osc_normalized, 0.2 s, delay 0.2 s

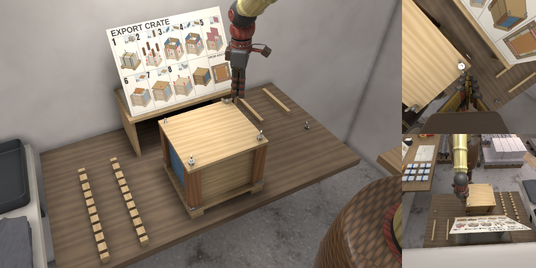R 706 -225 269, 0 0 -100, 57 -82 0, 0. Base. Camera 86 478 917, 57 -48 -67, -67 -75 -3

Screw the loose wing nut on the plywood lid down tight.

[0.066, 0.103, 0.017, 0.000, 0.000, 0.000, 0.55, 0.000, 0.000, 0.000]
